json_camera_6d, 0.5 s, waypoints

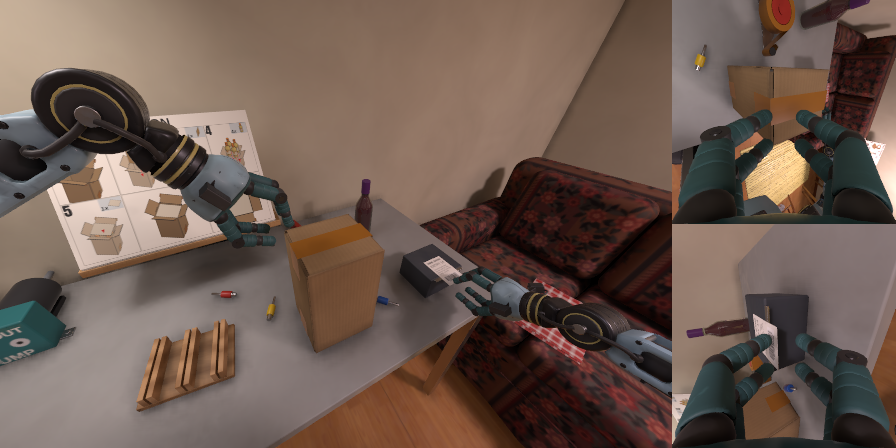R 325 156 564, -40 -3 92, 23 96 14, 24, tips 19 -20 131, 19 20 131, -19 20 131, -19 -20 131. L -100 0 363, 54 48 69, 70 -71 -5, 24, tips 19 20 131, 19 -20 131, -19 -20 131, -19 20 131. Base. Head -10 35. Camera 530, 0 -82 -58
{"right": {"position": [0.325, 0.156, 0.564], "rotation": [0.888, -0.263, 0.377, 0.228, 0.964, 0.135], "gripper": 0.024, "thumb": [0.019, -0.020, 0.131], "index": [0.019, 0.020, 0.131], "middle": [-0.019, 0.020, 0.131], "ring": [-0.019, -0.020, 0.131]}, "left": {"position": [-0.100, 0.000, 0.363], "rotation": [-0.470, -0.510, 0.720, 0.698, -0.715, -0.050], "gripper": 0.024, "thumb": [0.019, 0.020, 0.131], "index": [0.019, -0.020, 0.131], "middle": [-0.019, -0.020, 0.131], "ring": [-0.019, 0.020, 0.131]}, "base": [0.000, 0.000, 0.000], "head": [-0.175, 0.613]}

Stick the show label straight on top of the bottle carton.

{"right": {"position": [0.314, 0.143, 0.581], "rotation": [0.888, -0.267, 0.374, 0.234, 0.963, 0.133], "gripper": 0.003, "thumb": [0.019, -0.009, 0.131], "index": [0.019, 0.009, 0.131], "middle": [-0.019, 0.011, 0.131], "ring": [-0.019, -0.010, 0.131]}, "left": {"position": [-0.101, 0.000, 0.362], "rotation": [-0.470, -0.510, 0.721, 0.698, -0.715, -0.051], "gripper": 0.023, "thumb": [0.019, 0.019, 0.131], "index": [0.019, -0.020, 0.131], "middle": [-0.019, -0.020, 0.131], "ring": [-0.019, 0.021, 0.131]}, "base": [0.000, 0.000, 0.000], "head": [-0.175, 0.613]}
